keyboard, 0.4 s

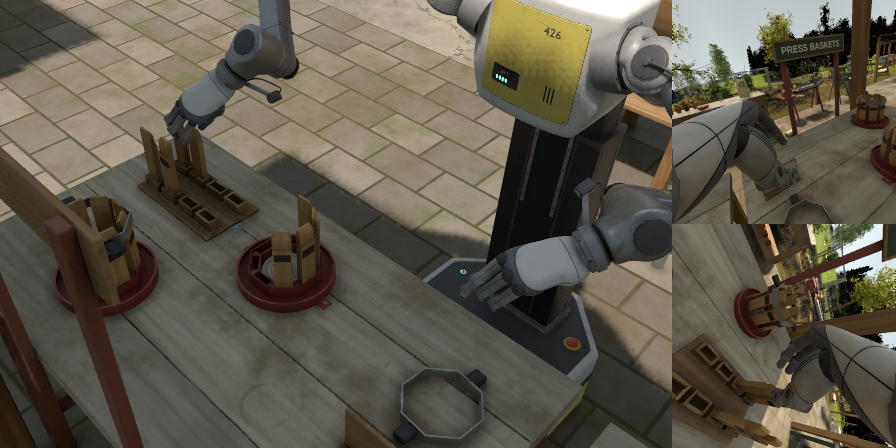R -288 825 1223, -37 84 41, -70 4 -71, 32, tips 15 27 134, 25 75 135, 6 75 135, -11 75 131. L 215 747 705, -50 83 23, 79 33 51, 24, tips 14 -22 134, 17 -79 135, 7 -47 80, -11 -44 71. Base. Camera 1048, 0 66 75, 100 -1 0

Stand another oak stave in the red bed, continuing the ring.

R> a63 f37 w40 j1 x1
